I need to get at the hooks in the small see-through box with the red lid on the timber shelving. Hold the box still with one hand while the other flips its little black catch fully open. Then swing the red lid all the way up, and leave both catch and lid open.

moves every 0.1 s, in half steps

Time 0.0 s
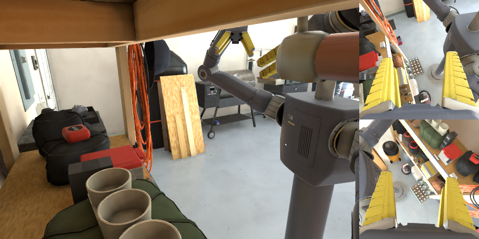C518 R556503485477566429404493525110e541530574 L563511380488555583599502513110e569561304

R500500500500500500469 L500500500500500500482
R496502498 L496502502502496498500
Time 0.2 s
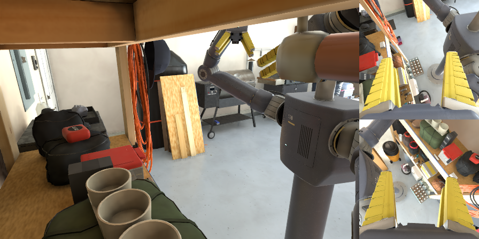C518 R556503485477566429404493525110e541530574 L563511380488555583599501513110e569561304

R492508494500502500500 L490506504506492496500
R486514491500504500500 L480512509510484492500
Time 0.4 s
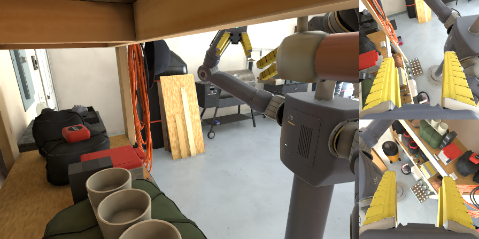C518 R555504485476566429404493526094e541530574 L562512380486553584599499517100e569562304

R480518489500506500500 L472518511514478487500
R471522485500508498500 L468522513517472485500
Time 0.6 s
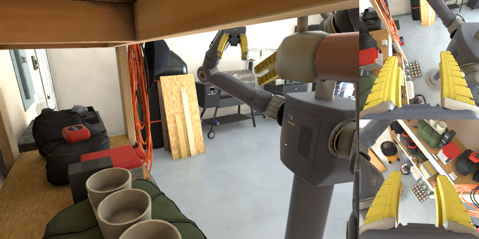C518 R553505483474566430404493528080e541531574 L558514382481549585596493525092e569566304

R465526481500510498500 L465524515519470483500
R461530477500512498500 L465524515519470483500
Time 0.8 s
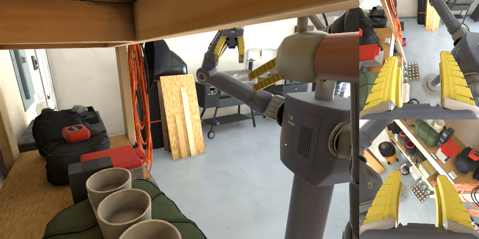C518 R549508481472567431405494532080e539533573 L555517383475545586592485535092e568571304

R459534477500512500500 L465524515517470483500
R457534478500512498500 L465524515517470483500e492540508
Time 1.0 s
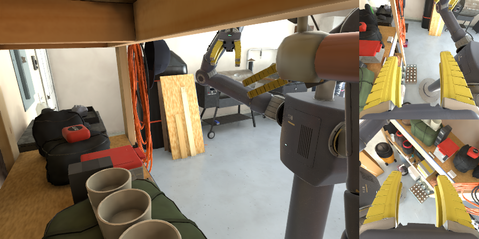C518 R545512479470567432407494536080e538535573 L551519385468541585587477544092e568575305

R457534476500512498500 L464524513519470483500e492540510
R457534476500514498500 L464524513519470483500e494538508
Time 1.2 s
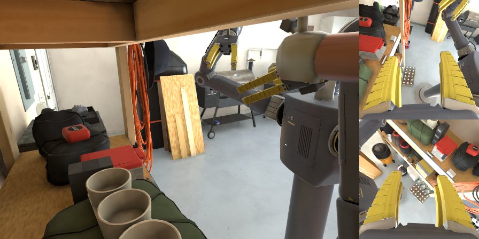C518 R541515477468567433408495539080e537536572 L548521386463538585582471549092e567579306

R459536475500514500500 L464524513517468485500e496534508
R459534477500512500500 L465524515517468485500e496530508
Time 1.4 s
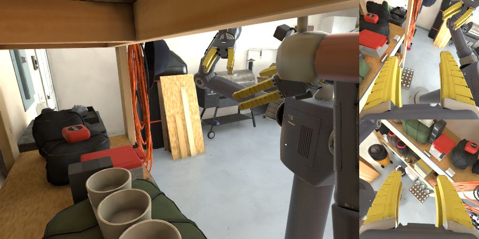C518 R537518474465567435410495544080e535538571 L545524387455535582574463556092e566583306

R455534478500512498500 L465524515517470483500
R455532478500512498500 L464526513519470483500
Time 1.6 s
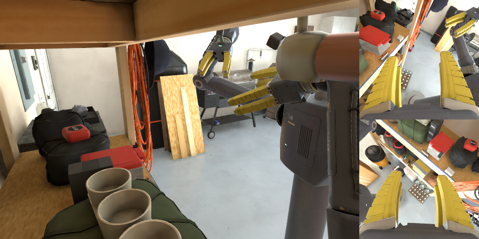C518 R531523471462568437413496548080e534540570 L540527389447532578563453562092e566586307

R457532476500512500500 L464524513519470483500
R457532476500510500500 L463526515517470483500
